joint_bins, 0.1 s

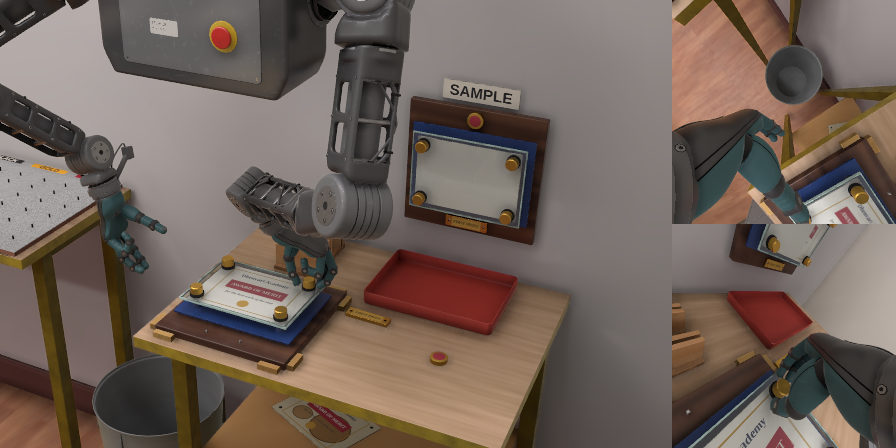R joints -26 9 -53 98 -46 -98 126, 149 -85 73, 0 0 -100, 36 -93 0, 31, tips 15 23 124, 24 69 125, 6 70 125, -10 41 63. L joints -58 44 -7 115 50 -42 97, 89 241 94, 0 -87 -50, 0 -50 87, 96, tips 15 12 123, 24 -106 124, 6 -106 125, -10 -41 66. Torso joints 611. Base. Camera -1231 -764 1025, 80 36 -47, 42 -91 1

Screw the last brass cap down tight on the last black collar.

134 144 115 134 127 142 108 80 128 128 128 128 128 128 128 128 128 128 128 128 128 128 128 128 128 128 128 255 128 128 128 128 128 128 128 128 128 128 128 128 128 128 128 128
